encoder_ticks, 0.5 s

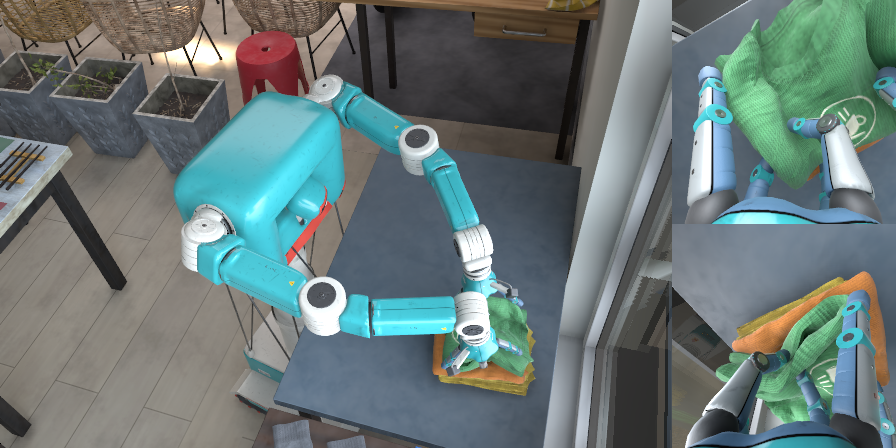R joints 85 24 -69 37 90 -78 -94, 649 -139 102, 10 16 -98, -55 83 8, 2, tips 0 1 122, 84 0 118, 0 16 120, -79 0 121. L joints 95 7 -84 37 -87 73 -10, 604 -17 103, 19 -5 -98, 51 -85 14, 0, tips 0 14 120, 83 0 119, 0 0 123, -75 0 122. Torso joints 413. Base. Camera 851 -841 1369, -41 53 -74, 86 50 -12
3019,2316,1263,2467,3072,1155,975,2,0,1,122,84,0,118,0,16,120,-79,0,121,3130,2128,1092,2471,1055,2883,1939,0,0,14,120,83,0,119,0,0,123,-75,0,122,413,0,0,2048

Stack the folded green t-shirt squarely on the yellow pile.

3022,2306,1262,2440,3072,1149,953,36,0,-32,124,93,0,111,0,32,123,-95,0,109,3127,2150,1088,2512,1051,2879,1959,35,0,33,123,93,0,112,0,-31,123,-90,0,113,413,0,0,2048
